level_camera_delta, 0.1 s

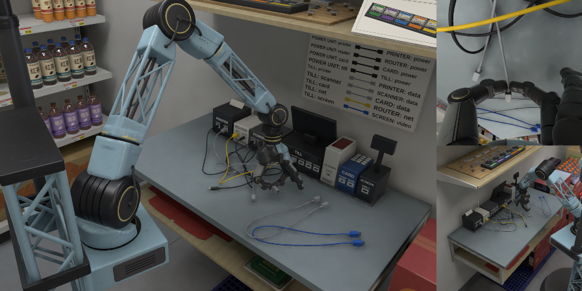R 215 812 1142, 7 98 -16, 93 -1 36, 1, tips 0 -15 158, 30 107 170, 0 9 160, -30 100 174. Base. Camera 851, 1 49 87, 100 -2 0

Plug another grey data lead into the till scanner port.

R501496500500500500499t500505497i500492505m500492495r500495502 B500500500
